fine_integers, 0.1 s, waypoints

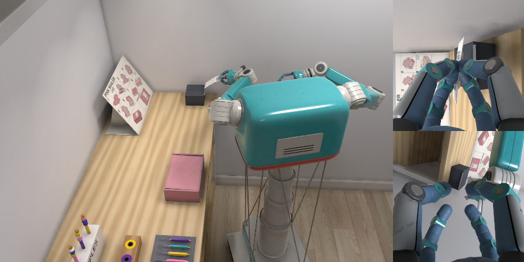R 439 -131 1055, 14 90 -41, 61 25 75, 27, tips 0 -21 123, 20 0 123, 0 20 123, -20 0 123. L 652 149 1017, 75 55 -38, 37 -81 -46, 2, tips 0 8 121, 4 0 123, 0 -7 123, -6 0 123. Base. Camera -1194 544 2196, 76 -9 -64, -16 -99 -5
43855,-13088,105536,-9043,-22827,-15495,2731,0,-2054,12337,2032,0,12306,0,2017,12296,-2026,0,12312,65232,14884,101679,-21931,-1348,-12429,177,0,838,12111,393,0,12253,0,-679,12275,-599,0,12296,0,0,0

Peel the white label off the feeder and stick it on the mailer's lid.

43844,-13080,105582,-8933,-22837,-15452,2755,0,-2154,12284,2002,0,12305,0,2007,12275,-2030,0,12297,63929,13640,102231,-22185,-9,-13186,0,0,-175,11500,-1734,0,10644,0,1440,10771,1716,0,10673,8,0,-1
